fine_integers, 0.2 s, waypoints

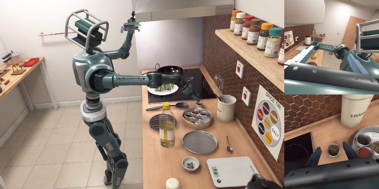R 681 -263 991, 65 -34 -68, -45 -89 2, 70. L 330 65 1447, -37 -93 -7, -93 38 -1, 110. Base. Camera -41 -1429 1805, 23 84 -49, 95 -31 -9
68123,-26329,99080,26357,-6210,11405,6960,33040,6502,144701,9523,-14324,9078,11000,0,0,0

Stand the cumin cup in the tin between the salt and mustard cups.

68544,-26482,96880,26362,-6202,11397,6260,33061,6508,144667,9527,-14321,9078,11000,-1,0,0
